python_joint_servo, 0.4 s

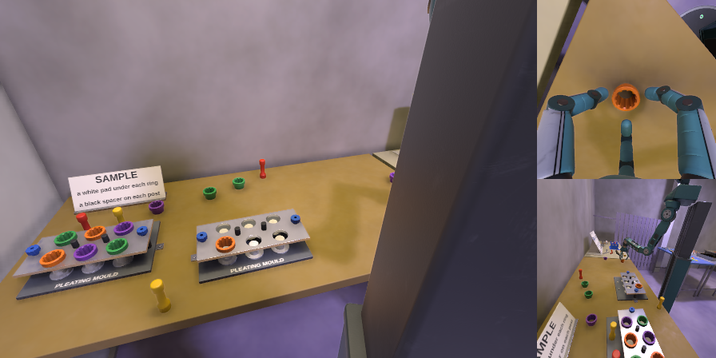R joints 21 12 97 -23 -77 -144, 461 -187 54, 0 0 -100, -54 84 0, 61, tips 0 -39 152, 34 20 152, -34 19 152. Torso joints 721. Base. Camera -251 159 511, 85 18 -49, 19 -98 -3
arm.servo_j([0.358, 0.215, 1.692, -0.405, -1.338, -2.517])
arm.gripper.move(0.061)
arm.move_thumb(0.000, -0.039, 0.152)
arm.move_index(0.034, 0.020, 0.152)
arm.move_middle(-0.034, 0.019, 0.152)
torso.move(0.721)
base.move(0.000, 0.000, 0.000)

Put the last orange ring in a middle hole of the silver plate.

arm.servo_j([0.355, 0.209, 1.627, -0.414, -1.275, -2.486])
arm.gripper.move(0.051)
arm.move_thumb(0.000, -0.033, 0.152)
arm.move_index(0.029, 0.017, 0.152)
arm.move_middle(-0.028, 0.017, 0.152)
